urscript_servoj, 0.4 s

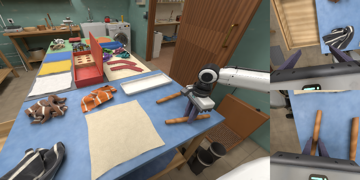R joints 78 87 -86 114 86 -83 -47, 357 -430 816, 0 0 -100, 97 -26 0, 24. L joints -22 115 29 102 113 -90 23, 400 418 990, 0 0 -100, 0 -100 0, 128. Torso joints 294. Base. Head -25 38. Camera 148 -36 1276, 71 -33 -62, -42 -91 0
servoj([1.3562, 1.5230, -1.4963, 1.9981, 1.5060, -1.4507, -0.8286]) # right
rq_move(207) # right
servoj([-0.3774, 1.9998, 0.5069, 1.7886, 1.9785, -1.5732, 0.4059]) # left
rq_move(0) # left
set_torso([0.294])
set_base([0.000, 0.000, 0.0000])
set_head([-0.4355, 0.6629])

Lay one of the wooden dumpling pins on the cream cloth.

servoj([1.3636, 1.5175, -1.4864, 2.0022, 1.5118, -1.4667, -0.8199]) # right
rq_move(255) # right
set_base([0.000, 0.000, -0.0001])
